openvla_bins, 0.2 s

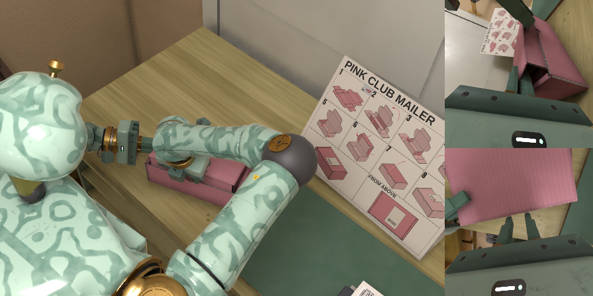R -76 67 1249, 11 41 91, 92 31 -25, 26. L -140 -1 1319, 99 13 7, -14 73 66, 6. Base. Camera 1118, 0 -63 -78

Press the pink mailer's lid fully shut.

128 107 109 124 126 129 59 128 128 128 128 128 128 0 128 128 128
